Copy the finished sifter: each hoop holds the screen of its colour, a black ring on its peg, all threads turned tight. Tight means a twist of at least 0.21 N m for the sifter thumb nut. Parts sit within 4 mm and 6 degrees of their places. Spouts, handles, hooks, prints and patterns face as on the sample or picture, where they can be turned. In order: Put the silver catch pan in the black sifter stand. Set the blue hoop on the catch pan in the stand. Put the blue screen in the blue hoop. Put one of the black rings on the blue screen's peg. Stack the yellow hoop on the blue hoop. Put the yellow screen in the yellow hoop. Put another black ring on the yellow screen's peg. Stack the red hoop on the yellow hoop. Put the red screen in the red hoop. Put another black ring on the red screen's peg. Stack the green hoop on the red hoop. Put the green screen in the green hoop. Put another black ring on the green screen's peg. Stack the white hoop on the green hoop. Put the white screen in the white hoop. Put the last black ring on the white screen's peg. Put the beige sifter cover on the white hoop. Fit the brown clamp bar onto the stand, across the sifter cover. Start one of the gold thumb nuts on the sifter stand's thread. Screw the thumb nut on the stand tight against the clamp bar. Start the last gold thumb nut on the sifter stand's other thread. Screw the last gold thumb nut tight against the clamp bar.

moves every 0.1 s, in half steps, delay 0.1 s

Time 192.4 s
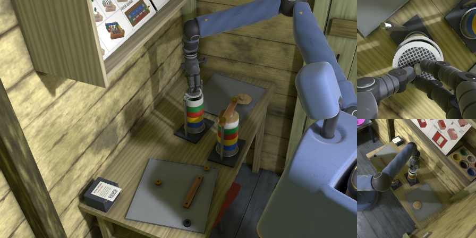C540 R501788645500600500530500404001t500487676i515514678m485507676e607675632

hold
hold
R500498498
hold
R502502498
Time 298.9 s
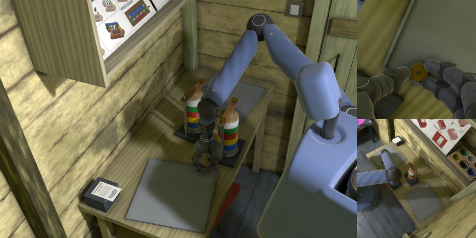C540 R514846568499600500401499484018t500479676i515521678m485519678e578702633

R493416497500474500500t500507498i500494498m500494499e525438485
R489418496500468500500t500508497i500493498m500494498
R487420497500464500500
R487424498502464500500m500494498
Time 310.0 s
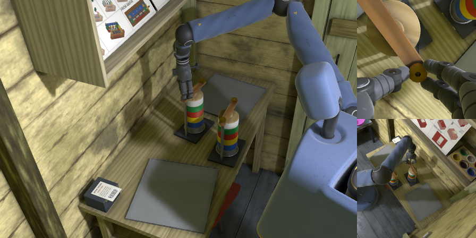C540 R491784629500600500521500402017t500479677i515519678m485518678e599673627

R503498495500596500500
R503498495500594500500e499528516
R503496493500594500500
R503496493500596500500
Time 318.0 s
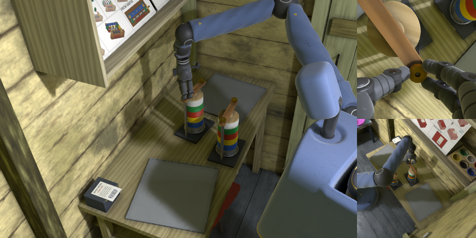C540 R492784629500600500525500403017t500479677i515518678m485519678e599676630

R501496496500566500500
R501496496498566500500e498516511
R501496496498566500500e499506504
R501496496500566500500e498504502
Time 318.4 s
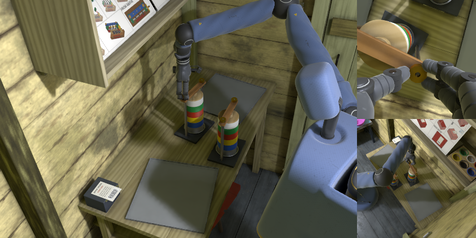C540 R492784629500600500475500403017t500479677i515518678m485519678e599676630

R501496496500566500500e497494495
R501496496500564500500e497496496
R499496494500564500500
R499496496500566500500e498518511
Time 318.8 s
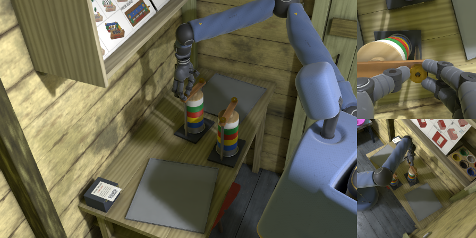C540 R492784629500600500431500428017t500479677i515518678m485519678e599674629

R501496496500566500500e499494496
R501496494500564500500e499494496
R499496494500564502500
R499496496500566502500e500520512
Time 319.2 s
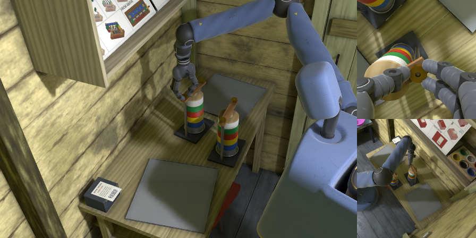C540 R492784629500600500404500471017t500479677i515518678m485519678e599674629

R499496496500566500500e496502499
R499496494500566500500e494492493
R499496494500564500500
R499496496498564500500e498518511
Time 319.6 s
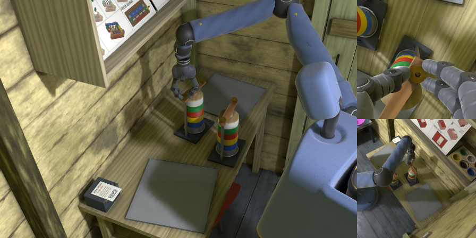C540 R492784629500600500402500521017t500479677i515518678m485519678e599675629

R499496496498566500500
R499496496500566500500e498516509
R499496496500558500500t500505498i500497499m500497499e498502500
R499496496502544500500t500501500i500500501m500500501
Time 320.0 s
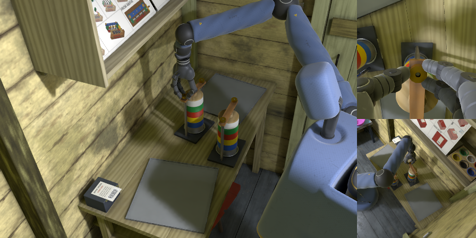C540 R492784628500600500425500566017t500479677i515518678m485519678e599678631

R499496496502526500500t500498500i500501500m500502500
R499496496500510502500t500497500i500503500m500503500
Rt500496499i500504499m500504499
R502496498500500500500t500495500i500507500m500505500
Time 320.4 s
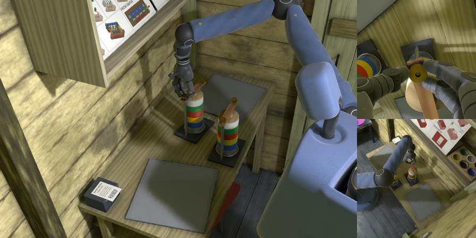C540 R492784628500600500441500581021t500477677i515520679m485521678e600678631

Rt500497500i500505500m500503500
R499498496500496500500i500503500
R501498496500476500500
R502496498500454500500e496484489
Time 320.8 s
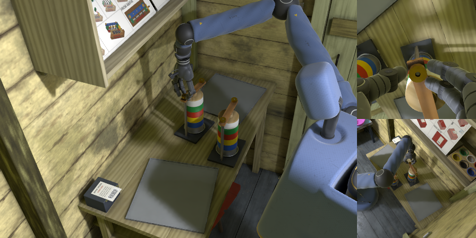C540 R492784628500600500441500580029t500473677i515526678m485525678e600678631

R502496498500430500500e495466476
R502494498502410500500
R502496500502402500500e494476481
R500498500500402500500
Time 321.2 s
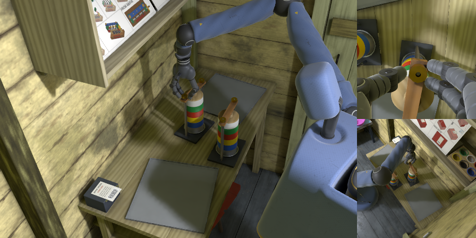C540 R492784628500600500409500541029t500473677i515526678m485525678e599672627

R500498498500402500500e494478481
R500496500500402500500
R500494498500402500500e491474477
R500498498502404500500
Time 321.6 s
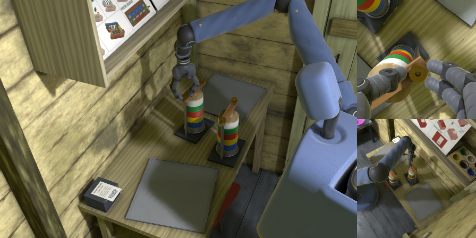C540 R492784629500600499406500466029t500473677i515526678m485525678e599666622

R499496496502402502500e489474474
R499498496500402500500
R498496498500402500500e486476472
R498498498500400500500
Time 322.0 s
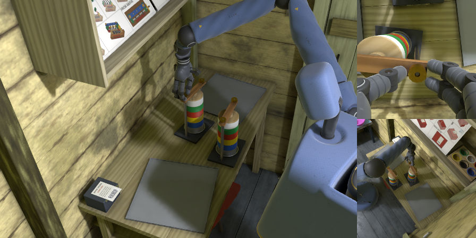C540 R492784629500600500455500411029t500473677i515526678m485525678e597659616

R497496496502400500500e485474468
R499496496502398502500
R499496496500398500500e483474465
R499498496500400500500
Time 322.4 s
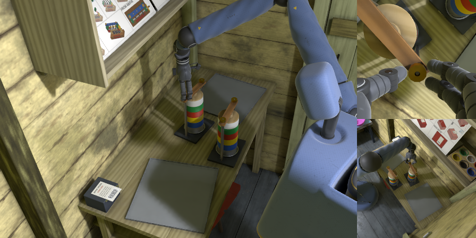C540 R492784629500600500530500405029t500473677i515526678m485525678e594652608

R497496496500404500500e489494488
R499496496500406500500e497506505
R502498498500408502500e497508507
R501498496502408502500e497506505
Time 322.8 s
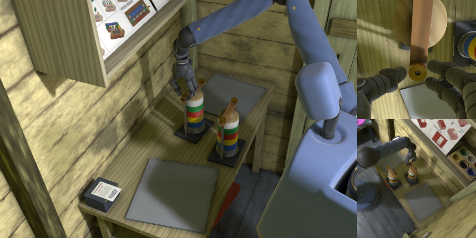C540 R491784629501600499587499451029t500473677i515526678m485525678e592649604

R499496494502406500500e495506503
R499498494500406500500e495506503
R501498494500406500500e496506503
R501498496500406500500e497506505
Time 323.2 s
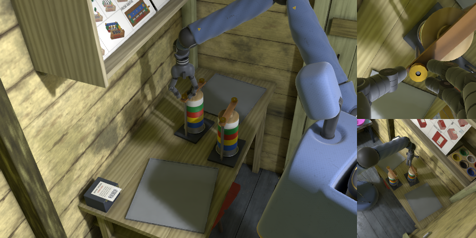C540 R491784629500600500598500521029t500473677i515526678m485525678e592649604

R501496496500406500500e497506505
R501496496502406500500e497504505
R501498496502406500500t500505500i500494500m500495500e497504505
R503498495500408500500e497506505
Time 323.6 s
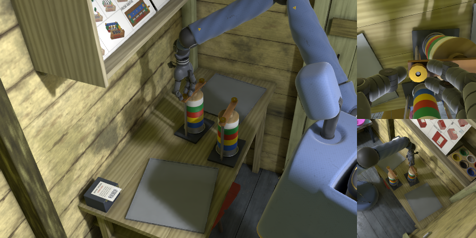C540 R491784628500600500559500581029t500473677i515526678m485525678e592649604

R503500495500408500500t500505500m500495500e497506505
R502498498500424500500t500505500i500494500m500495500e497506505
R500498498500446500500t500505500i500499500m500499500e497508507
R499498496500482500500t500502499i500498499m500499499e503522524
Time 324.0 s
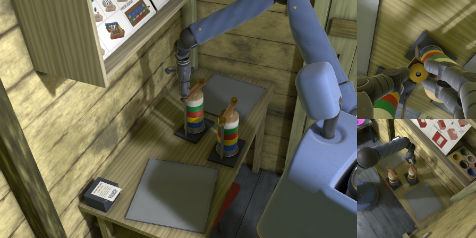C540 R492784628500600500496500600019t500478677i515521679m485520678e593649604

R499498496500518500500t500506497i500495498m500496498e509536543
R498498498500546500500t500508496i500492497m500492497e513556563
R498498498500560500500t500507497i500493498m500493498e514574577
R500496498500566500500t500508497e511580575
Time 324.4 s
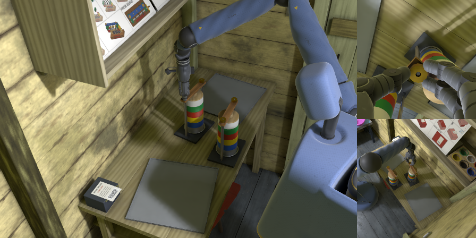C540 R492784628500600500503500600017t500479676i515519678m485520678e596655612

R500496498500568500500i500494498
R499496496500568500500t500509497
R499496496502566498500
R499496496500566498500
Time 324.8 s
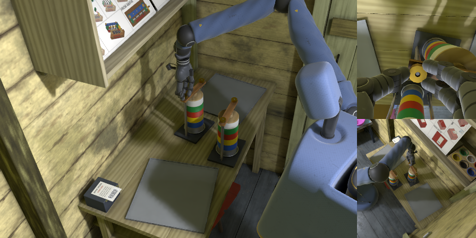C540 R492784628499600500551501586017t500479676i515519678m485519678e599667623

R500496498500566500500
R500496498500566500500
R500496498500566500500e495514507
R500496498500566500500
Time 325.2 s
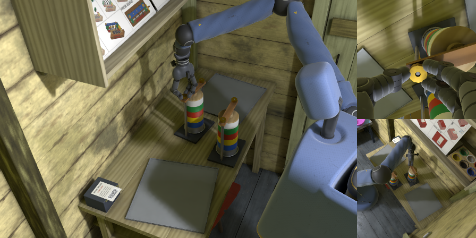C540 R491784628500600500587500550017t500479676i515519678m485519678e598672627

R502496498500564500500
R502496498500566500500e496518511
R502496498500566500500
R502496498500564500500
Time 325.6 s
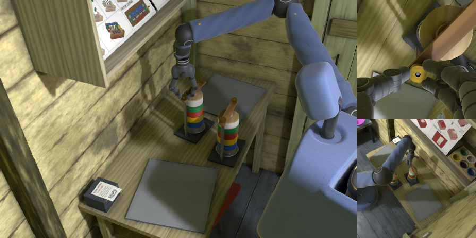C540 R491784629500600500600500501017t500479676i515519678m485519678e599674628

R502496498500564500500e496504501
R502496498500566500500e494490491
R501496496500566500500
R502496498500566500500
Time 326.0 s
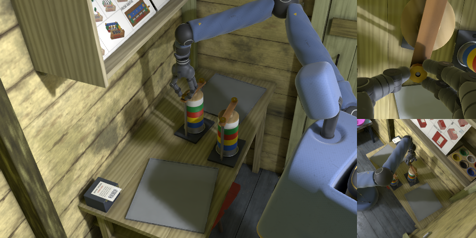C540 R491784629500600500588500452017t500479676i515519678m485519678e599675629

R502496498500564500500e496502499
R501496496500564500500e494486489
R501496496500566500500
R501496496500564500500
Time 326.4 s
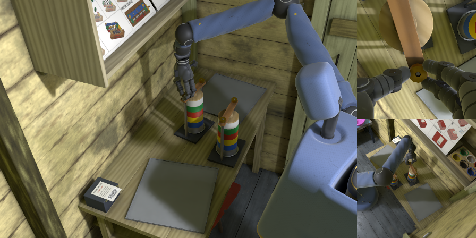C540 R491784629500600500554500416017t500479676i515519678m485519678e599675629

R502496498500564500500e496504501
R501496496500566500500e496490493
R503496495500566500500
R501496496500564500500e498518511
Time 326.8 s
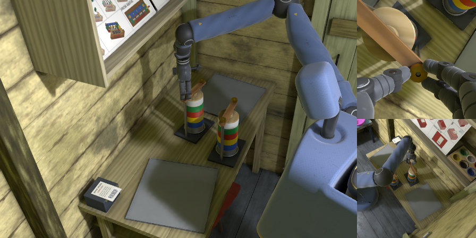C540 R492784629500600500506500400017t500479676i515519678m485519678e599675629

R501496496500566500500e496506503
R501496496500566500500
R501496496500564500500e498498498
R501496496498566500500e498488492
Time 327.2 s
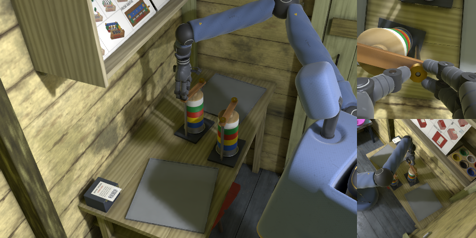C540 R492784629500600500457500410017t500479676i515519678m485519678e599676630

R501496494500566500500
R501496496500564500500
R501496496500566500500e500516508
R501496494500566500500e496492493
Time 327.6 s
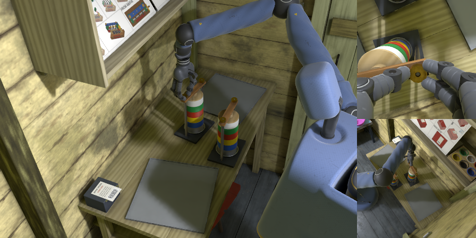C540 R492784629500600500418500442017t500479676i515519678m485519678e600676630

R499494494500564500500e497494495
R499496494500564500500
R499496496500566500500e500516510
R499496496500566500500e499494496
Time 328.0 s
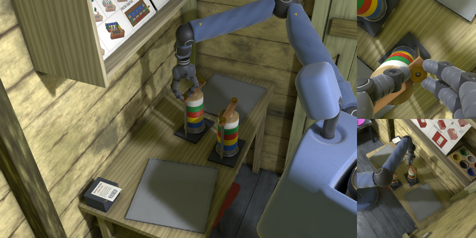C540 R492784629500600500401500489017t500479676i515519678m485519678e600676630

R499496494500566500500e497496496
R499494496500564500500
R499496496500566502500e500518512
R499496496500566502500
